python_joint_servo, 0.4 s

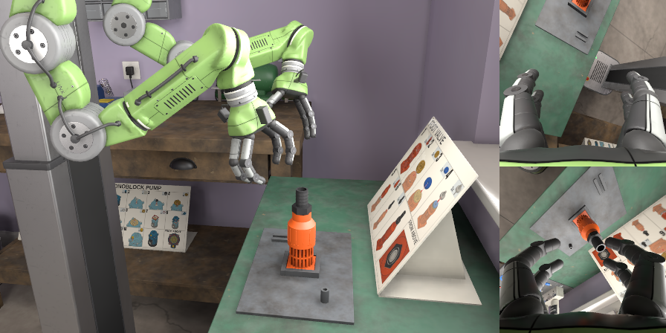R joints -15 -22 27 119 130 135 91, 408 -112 240, 30 8 -95, 56 79 24, 63, tips 19 -39 141, 18 40 141, -18 41 142, -18 -40 141. L joints 21 -29 73 60 137 160 125, 403 214 235, -8 -46 -88, -89 -37 28, 126, tips 18 74 147, 18 -74 147, -18 -74 147, -18 74 147. Torso joints 833. Base. Camera 536 -963 564, -18 92 -34, 98 18 -3
right.servo_j([-0.256, -0.389, 0.474, 2.078, 2.266, 2.348, 1.590])
right.gripper.move(0.063)
right.move_thumb(0.019, -0.039, 0.141)
right.move_index(0.018, 0.040, 0.141)
right.move_middle(-0.018, 0.041, 0.142)
right.move_ring(-0.018, -0.040, 0.141)
left.servo_j([0.368, -0.507, 1.280, 1.051, 2.385, 2.786, 2.173])
left.gripper.move(0.126)
left.move_thumb(0.018, 0.074, 0.147)
left.move_index(0.018, -0.074, 0.147)
left.move_middle(-0.018, -0.074, 0.147)
left.move_ring(-0.018, 0.074, 0.147)
torso.move(0.833)
base.move(0.000, 0.000, 0.000)

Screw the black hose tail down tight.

right.servo_j([-0.240, -0.521, 0.376, 2.288, 2.410, 2.136, 1.713])
right.gripper.move(0.064)
right.move_thumb(0.019, -0.039, 0.142)
right.move_index(0.018, 0.040, 0.142)
right.move_ring(-0.018, -0.040, 0.142)
left.servo_j([0.366, -0.500, 1.274, 1.050, 2.387, 2.783, 2.178])
